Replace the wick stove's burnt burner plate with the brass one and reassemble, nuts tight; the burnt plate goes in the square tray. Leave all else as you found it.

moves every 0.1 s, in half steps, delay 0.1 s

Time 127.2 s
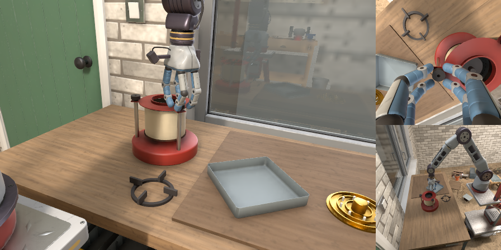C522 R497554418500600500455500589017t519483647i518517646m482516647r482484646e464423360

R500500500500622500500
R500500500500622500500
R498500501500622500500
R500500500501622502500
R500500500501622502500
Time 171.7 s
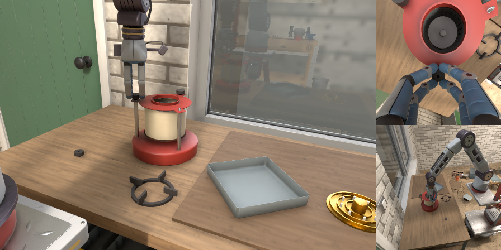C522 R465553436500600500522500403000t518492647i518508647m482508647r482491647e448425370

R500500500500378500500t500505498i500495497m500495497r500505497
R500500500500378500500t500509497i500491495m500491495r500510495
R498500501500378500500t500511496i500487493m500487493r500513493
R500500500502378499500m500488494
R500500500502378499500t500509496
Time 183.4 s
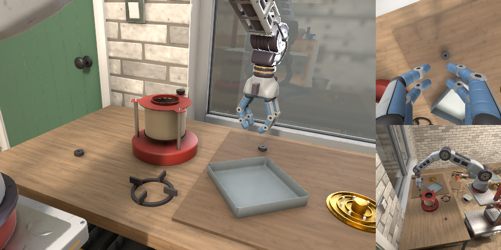C522 R552572435500600500576500435029t518478647i518523647m482522646r482477647e498463376

R417410528498546501500t500498501m500502501
R419412530498546501500t500496501
R416416530498546501500
R410428532500550503500i500501500
R401444537501554502500m500501500
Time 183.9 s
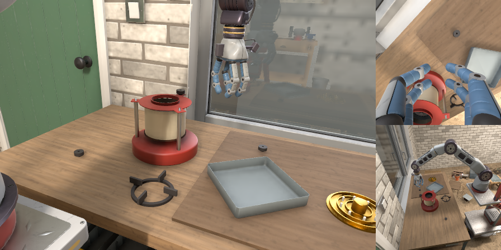C522 R530549443501600500543500410030t518477647i518523647m482522647r482478647e482445374

R392464539500558500500
R389484538498560501500
R401496534500554503500
R419500530501546502500
R445506518500532500500
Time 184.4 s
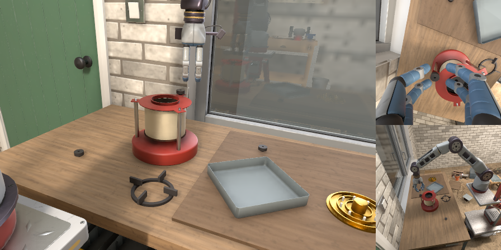C522 R503542453500600500493500400030t518477647i518523647m482523647r482478647e467437376

R469514512498518501500
R488510504
hold
hold
hold
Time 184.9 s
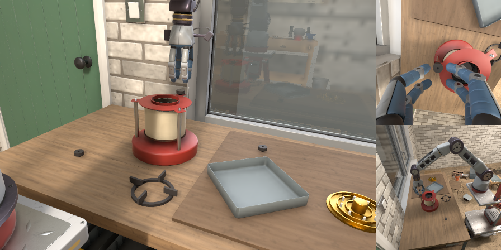C522 R497544455500600499482499402030t518477647i518523647m482523647r482478647e463438378

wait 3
R500520500t500504500i500496500m500496500r500504500
R501542502t500505500i500495500m500495500r500505500
R501550502t500505500i500495500m500495500r500505500
R500542500t500503499i500495499m500495499r500505499
R500526500502500499500t500506498i500490497m500490497r500510497
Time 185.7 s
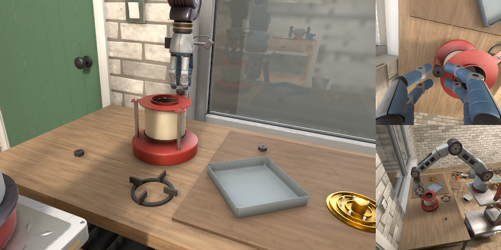C522 R497551455500600499482499402021t518481647i518519647m482519647r482482647e464440380

Rt500503500i500497500m500497500r500503500
Rt500503501i500497501m500497501r500503501
Rt500502501i500498501m500498501r500502501
Rt500504500i500496500m500496500r500504500
Rt500505500i500495500m500495500r500505500
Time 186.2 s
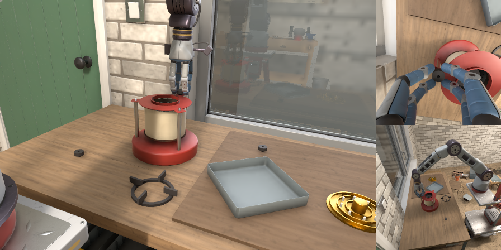C522 R497554455500600500482500402011t518486647i518513647m482513647r482487647e465442381

Rt500504500i500495500m500498500r500504500
Rt500504500i500496500m500501500r500499500
Rt500505500i500495500
Rt500505500i500500499
Rt500502499i500495498m500494498r500506498
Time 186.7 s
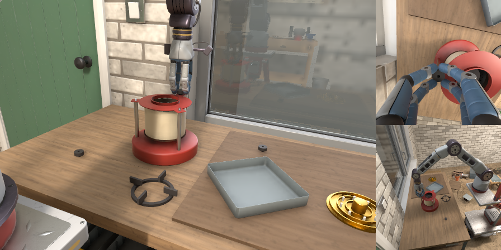C522 R497554455500600500482500402000t518492647i518508647m482512647r482489647e465441381

Rt500504497i500491495m500489496r500512496
Rt500501498i500493497m500492497r500508497
R500500500500492500500t500503498i500493497m500492497r500508497
R500500500500452500500i500492497m500491497r500509497
R500500500500406500500t500504498r500510496
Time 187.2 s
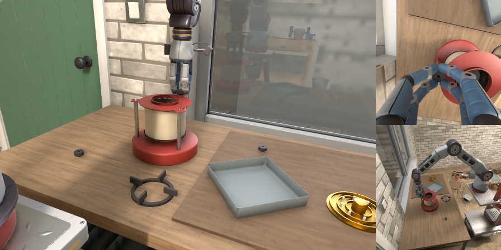C522 R497554455500600500484500401000t518493646i518506646m482510646r482491646e465442381

R500500500500382500500
R500500500500378500500t500505498i500491496m500491496
R500500500500378500500i500490495m500490495r500512495
R500500500500386500500t500506497i500489495m500489495r500513495
R500500500500428500500t500507497i500488494m500489495r500513494
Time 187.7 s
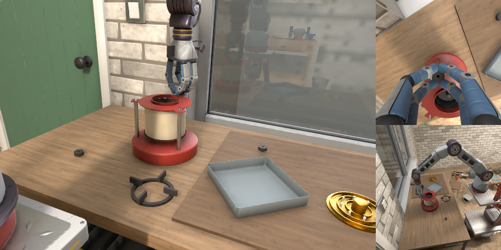C522 R497554455500600500574500433000t519494646i518506646m482508646r482491646e465442381

R500498500500472500500m500489495r500513494
Rt499506497i500490495m500492496r500510495
hold
Ri500489495m500491496
Rr500510495
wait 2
Ri500488495m500490496r500511495
Rt500507497
hold
Rm500490495
R498498501500476500500t499507497i500487494
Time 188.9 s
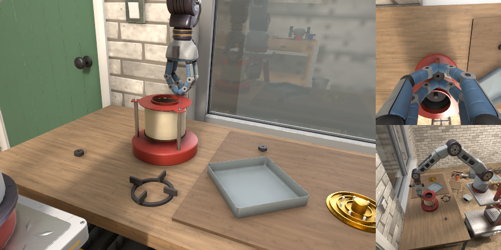C522 R497554455500600500591500460000t519494645i518506646m482506645r482494646e465442381

R498498501500432500500r500512495
R498498501500400500500
R500498500500390500500
R500498500500390500500m500489495
R500498500500388500500
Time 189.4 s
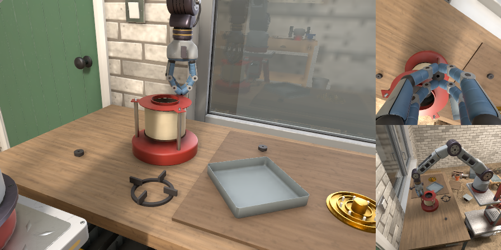C522 R497554455500600500598500521000t519495645i518506646m482506645r482494646e465442381

R500498500500388500500
R499498498500388500500
R499498498500388500500
R500498500500390500500
R500498500500390500500
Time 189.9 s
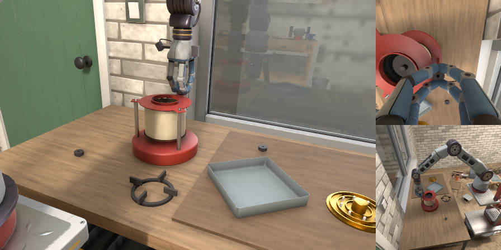C522 R497554455500600500533500594000t519495645i518506646m482506645r482494646e465442381

R502498499502388499500
R502498499502388499500
R502498499499388498500
R502498499499388498500
R502498499500390500500
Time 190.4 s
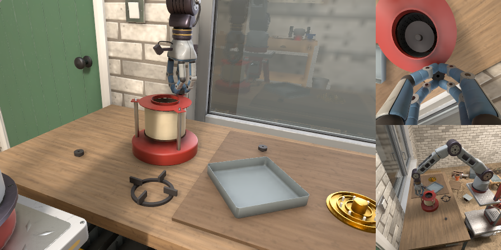C522 R497554455500600500437500578000t519495645i518506646m482506645r482494646e465442381

R502498499500390500500
R503498500502388499500
R503498500502388499500
R503498500500388500500
R501498502499388498500t499505498i500489495m500491496r500509496
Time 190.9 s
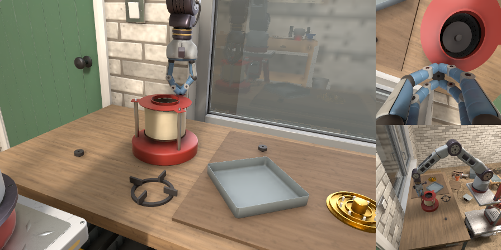C522 R497554455500600500401500487000t519495645i518506646m482507646r482495646e465441381

R501498502502390499500t499499499i500497497m500498498r500501498
R501498502502440499500t499492501i500506500m500506501r500493501
R501498502500530500500t499490501i500510501m500509501r500490501
R500498500500596500500t500491501i500510501m500510501r500489501
R500500500500620500500i500509501r500490501
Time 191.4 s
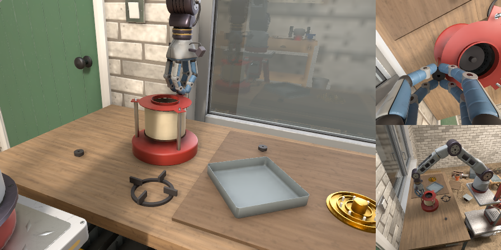C522 R497554455500600500423500436006t518488646i518510646m482511646r482490646e465441381

R500500500500624500500t500498500i500503500m500502500r500497500
R500500500500624500500
R499500498501622502500i500499500r500502500
R500500500501622502500
R502500499500622500500i500499500
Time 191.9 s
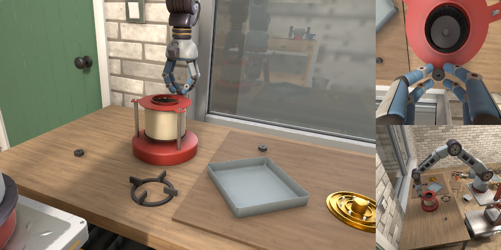C522 R497554455500600500409500541018t518483646i518517647m482516646r482483647e464441381

R500500500498622501500
R500500500501622502500
R500500500500622500500
R500500500500622500500
R500500500500622500500
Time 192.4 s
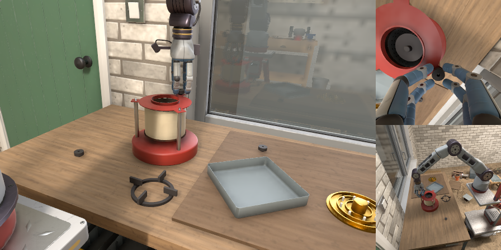C522 R497554455500600500497500600017t518483646i518516647m482516646r482484647e464441381

R500500500501622502500
R500500500501622502500
R500500500500624500500
R500500500500624500500
R500500500500622500500
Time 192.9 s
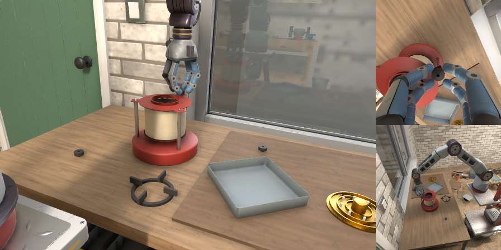C522 R497554455500600500589500545017t518483646i518516647m482516646r482484647e465441381

R500500500501622502500
R500500500501622502500
R500500500500622500500
R500500500498622501500t500503500i500497500m500497500r500504500
R500500500500622500500t500505500i500495500m500496500r500505500
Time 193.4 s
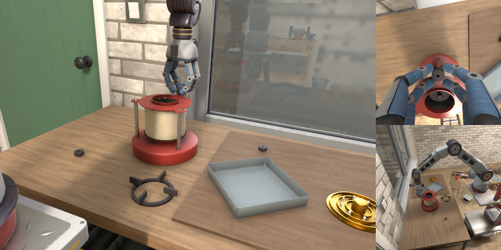C522 R497554455500600500580500439017t518483646i518516647m482516646r482484647e465441381

R500500500500622500500i500495500m500496500r500505500
R498500501500622500500t500505500i500495500m500496500r500506500
R500500500500570500500t500505500i500495500m500496500r500505500
R500500500500474500500t500505500i500495500m500496500r500506500
R500500500500404500500t500505500i500495500m500495500r500505500
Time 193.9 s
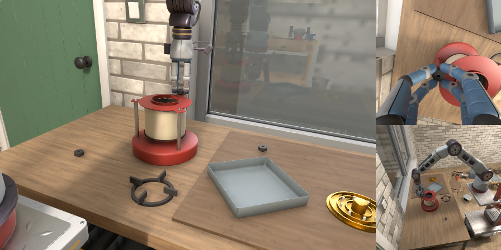C522 R497554455500600500494500400004t518490647i518510647m482511646r482491647e464441381

R500500500500380500500t500504500i500495500m500495500
R502500499500378500500m500495500
R502500499500378500500t500503498i500494497m500496498r500507497
R500500500500376500500t500506496i500489494m500492495r500513494
R500500500502376499500t500509495i500485492m500488493r500517491
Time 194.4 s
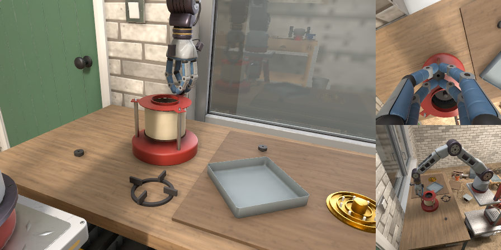C522 R497554455500600500581500441000t519494647i518507648m482506647r482492648e465441381

R500500500502378499500r500516492
R500500500500378500500
R501500502499378498500m500489495
R501498502500378500500
R500498500500376500500
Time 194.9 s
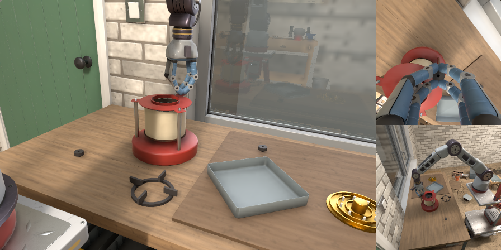C522 R497554455500600500588500547000t519495646i518506647m482506645r482494647e465441381

R500500500500376500500
R500500500502378499500
R500500500500378500500
R500498500500378500500
R500498500500378500500
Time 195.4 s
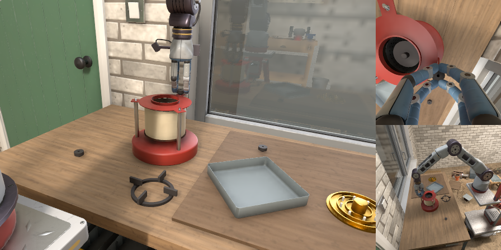C522 R497554455500600500495500600000t519495646i518506647m482506645r482494647e465441381

R500498500502378499500
R500500500500376497500
R500500500499376498500
R500500500499378498500
R500498500500378500500
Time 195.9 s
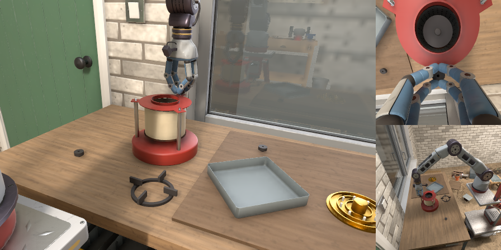C522 R497554455500600500408500539000t519495646i518506647m482506645r482494647e464441381

R500498500500378500500
R500500500500378500500t500507497i500488494m500491496r500513494
R500500500500378500500t500500499i500497497m500498498r500504497
R500500500500404500500t500492500i500506499m500507500r500494499
R500500500500452500500t499489501i500509500m500510501r500490500
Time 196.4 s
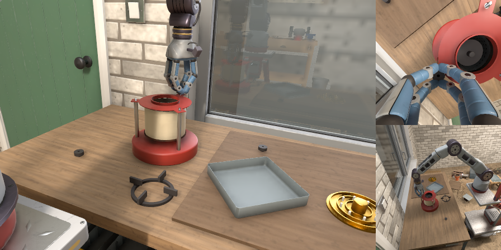C522 R497554455500600500425500434000t519495646i518507646m482506646r482494647e465441381

R500498500502486499500i500509501m500510502r500490500
Rt500494501i500507501m500508502
Rt500498500i500503501m500503501r500497500
R500500500498528501500
R500500500498576501500i500499500
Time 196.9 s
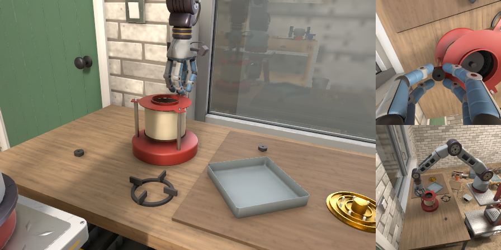C522 R497554455500600500441500419017t518483647i518517647m482517647r482483647e464441381

R500502500500610500500m500499500
R500500500500620500500
R500500500500622500500
R500500500500622500500
R500500500500622500500
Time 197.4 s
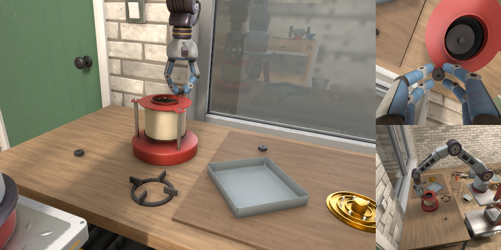C522 R497554455500600500400500498017t518483647i518516647m482516647r482483647e464441381

R500500500501622502500
R500500500501622502500
R500500500498622501500
R500500500498622501500
R500500500500622500500
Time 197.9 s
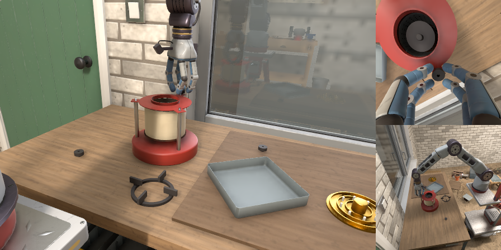C522 R497554455500600500454500589017t518483647i518516647m482516647r482483647e464441381

R500500500500622500500
R500500500500622500500
R500500500500624500500
R500500500500624500500
R500500500501622502500
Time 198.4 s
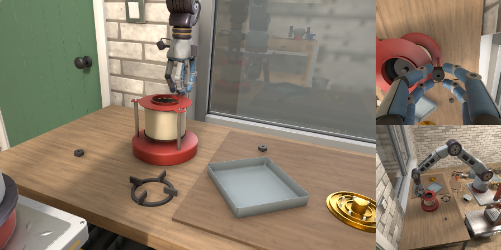C522 R497554455500600499561500580017t518483647i518516647m482516647r482483647e464441381

R500500500501622502500
R500500500500622500500
R500500500500622500500
R500500500500622500500
R502500499500622500500
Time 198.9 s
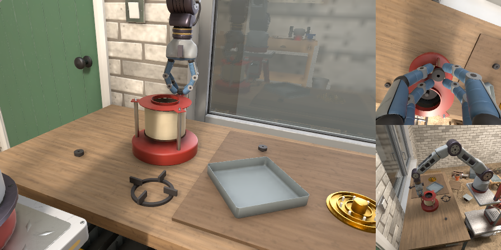C522 R497554455500600500598500480017t518483647i518516647m482516647r482483647e465441381

R500500500500622500500t500503500i500496500m500496500r500503500
R500500500500622500500t500505500i500494500m500494500r500505500
R500500500500622500500t500505500
R500500500500622500500t500505500i500494500m500494500r500505500
R500500500500570500500t500505500i500494500m500494500r500505500
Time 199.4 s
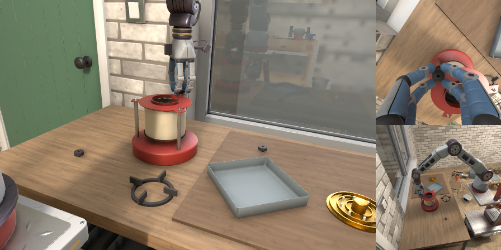C522 R497554455500600500525500403008t518488647i518511647m482511647r482487647e464441381

R500500500500474500500t500505500i500494500m500499499r500505500
R500500500500404500500t500505500r500505500
R500500500500380500500t500502500i500498499m500499499r500503500
R500500500500378500500t500503498i500493496m500492497r500506497
R500500500500378500500t500506497i500488494m500487496r500510495
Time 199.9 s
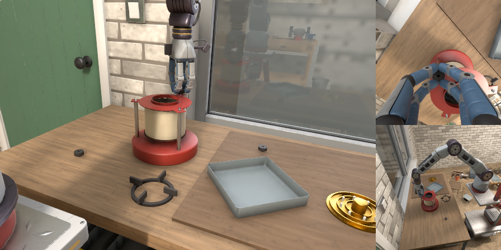C522 R497554455500600500548500412000t518493647i518507648m482509646r482492647e464441381

R500500500500378500500t500508495i500484492m500485494r500513493
R500498500500376500500i500485493
R500498500500376500500t500508496m500487494r500513494
R500498500502378499500
R500498500502378499500
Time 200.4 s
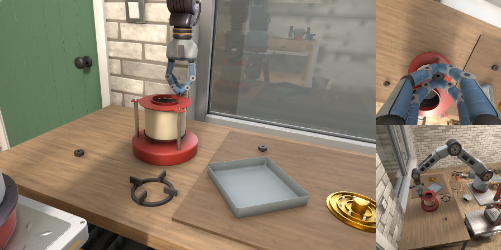C522 R497554455500600500600500505000t519494646i518506647m482504646r482493646e465441381

R500498500500378500500
R500498500499378498500
R500498500500378500500
R500498500500376500500
R500498500500376500500
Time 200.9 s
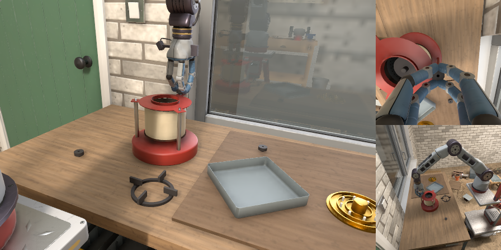C522 R497554455500600500539500592000t519494646i518506647m482504646r482493646e465441381

R500498500500378500500
R500500500500378500500
R502498499502378499500
R502498499502378499500
R502498499499378498500
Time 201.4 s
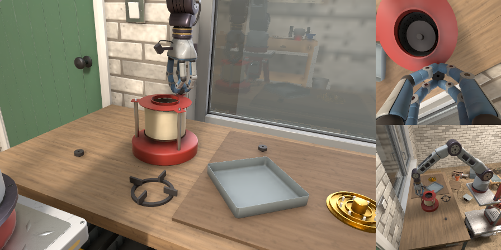C522 R497554455500600500434500575000t519494646i518506647m482504646r482493646e465441381

R500498500499376498500
R500498500500376500500
R503498500500378500500
R503500500502378499500t499506497i500488494m500490495r500511495
R500498500502378499500t499499499i500496497m500498498r500503497
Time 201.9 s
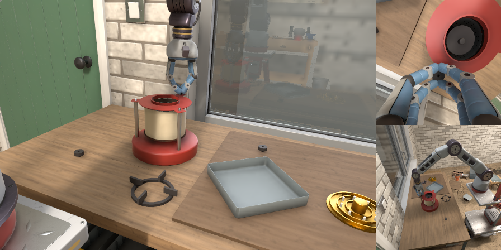C522 R497553455499600500404499473000t519494646i518506647m482504646r482493646e465441381

R501498502t500492500i500506499m500508500r500494499
R501500502500526500500t500490501i500510500m500511501r500491500
R500498500500596500500t500490501i500510500m500512501r500492501
R499500498500620500500t500495501i500509501m500510501
R500500500500622500500t500499500i500503500m500504500
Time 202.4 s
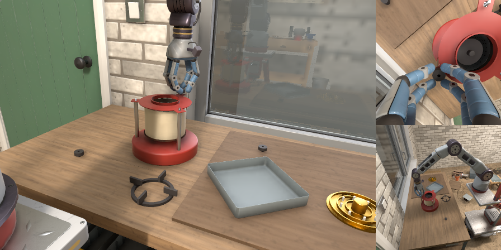C522 R497553455500600500411500454013t519485646i518514646m482513646r482486646e465441381

R500500500498622501500m500500501
R500500500498622501500i500499500m500498500
R500502500500624500500i500499500
R500500500500624500500
R500500500501622502500
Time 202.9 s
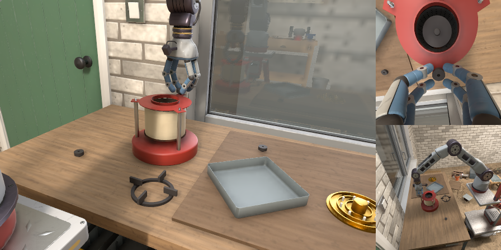C522 R497553455500600500420500561017t519484646i518517646m482516647r482484646e464441381

R500500500501622502500
R500500500500622500500
R500500500500622500500
R500500500500622500500
R500500500500622500500
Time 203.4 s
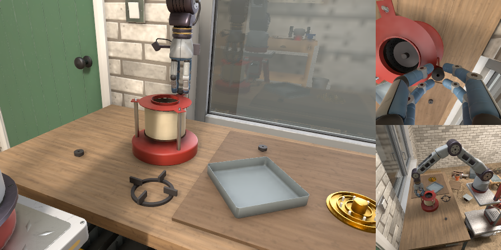C522 R497553455500600500520500598017t519484646i518517646m482516647r482484646e464441381

R500500500501622502500
R500500500501622502500
R500500500500622500500
R500500500500622500500
R500500500500622500500
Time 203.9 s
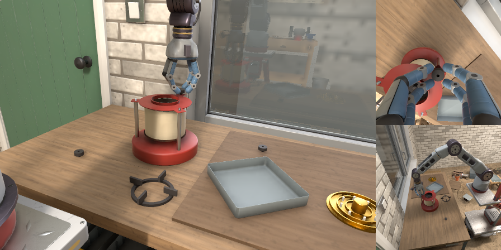C522 R497553455500600500597500525017t519484646i518517646m482516647r482484646e464441381

R500500500500624500500
R500500500500622500500
R500500500501622502500t500503500i500497500m500496500r500503500
R500500500501622502500t500504500i500496500m500495500r500505500
R500500500500622500500t500504500i500496500m500495500
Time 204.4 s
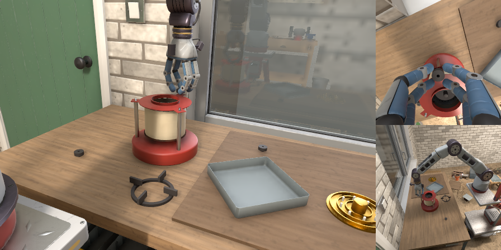C522 R497553455500600500564500423016t519484646i518516646m482516647r482484646e465441381

R500500500500622500500t500504500i500496500m500495500r500505500
R500500500500596500500t500504500i500496500m500495500r500505500
R500500500500548500500t500504500i500496500m500500499r500505500
Rt500504500i500495500r500505500
R500500500500502500500t500504500i500495500m500502500r500505500
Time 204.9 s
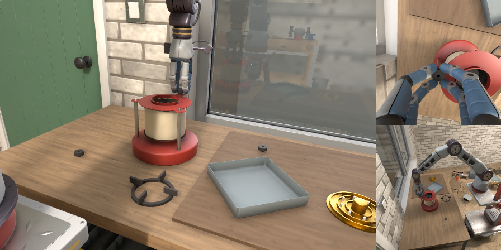C522 R497553455500600500482500402003t519491646i518510646m482510647r482491647e464441381

Rt500504500i500495500
Rt500502499i500496498m500496499r500505498
R500500500500472500500t500506497i500491495m500490496r500510495
R500500500500424500500t500509496i500487494m500486495r500514493
R500500500500390500500i500487494
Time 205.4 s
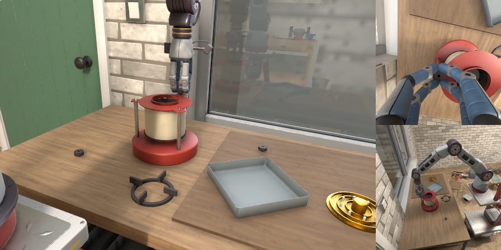C522 R497553455500600500488500401000t519494646i518507646m482509646r482494647e464441381

R502498499500380500500i500486494m500489495r500514493
R500498500500378500500m500489495
R500500500500378500500t499506497r500514494
R500500500500378500500
R502500499502378499500
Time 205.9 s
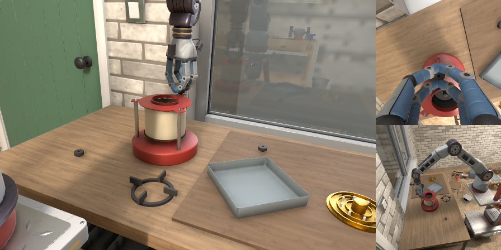C522 R497553455500600500581500441000t519498645i518504646m482504644r482496646e465441381

R502500499502376499500
R501500502499376498500r500513493
R501500502499378498500
R501500502500378500500
R500500500500378500500
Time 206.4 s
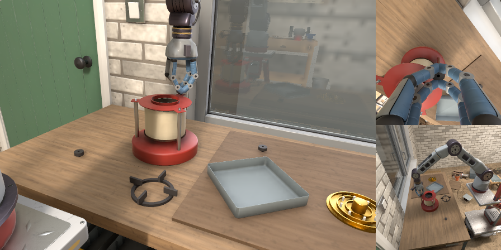C522 R497553455500600500588500548000t519498645i518504645m482504644r482497646e464441381

R501500502500378500500
R501500502500378500500
R501500502500376500500
R501500502500376500500
R501500502500378500500
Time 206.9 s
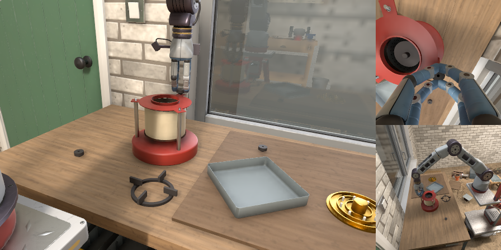C522 R497553455500600500495500600000t519498645i518504645m482504644r482497646e464441381

R500500500502378499500
R500500500502378499500
R501500502500378500500
R501500502499378498500i500488494
R500500500500376500500
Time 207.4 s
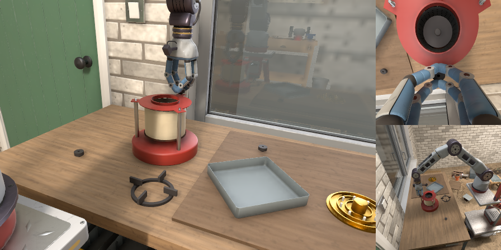C522 R497553455500600500408500539000t519498645i518504646m482504644r482497646e465441381

R500500500500376500500
R500500500500378500500t499504498i500490495m500494497r500510495
R500500500502378499500t499497500i500499498m500501500r500501498
R500500500502432499500t499489501i500508500m500509502r500491500
R500500500500526500500t499486501i500512501m500512502r500488500
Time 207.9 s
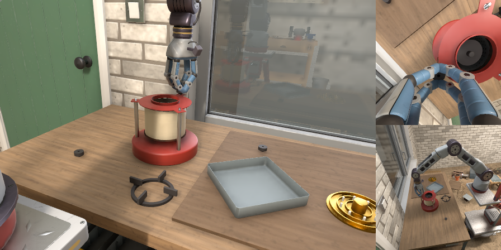C522 R497553455500600500425500434000t519498645i518504645m482504644r482496646e465441381

R500500500500596500500t500486502i500513502m500513503r500487501
R500500500500620500500t500493501i500511502m500509502r500490501
R500500500500622500500t500499501i500504501m500503501r500496501
R500500500500622500500t500501500i500499500r500500501
R500500500500622500500i500498500m500499500r500502500
